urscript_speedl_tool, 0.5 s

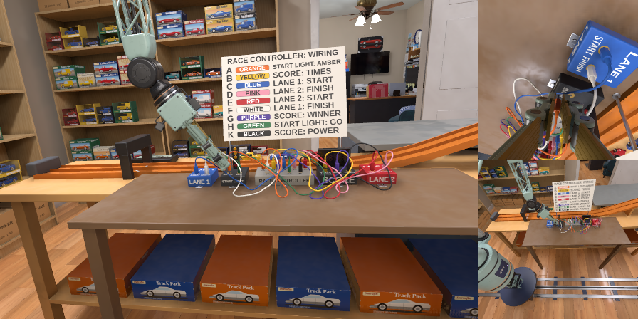R -70 222 850, 56 82 5, -11 1 99, 11. Base. Camera 303, -2 25 97, 100 7 0

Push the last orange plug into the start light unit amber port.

speedl(in_tool([0.004, 0.036, -0.001, -0.02, -0.01, 0.01]), a=5)
rq_move(254)
set_base([0.000, 0.000, 0.000])
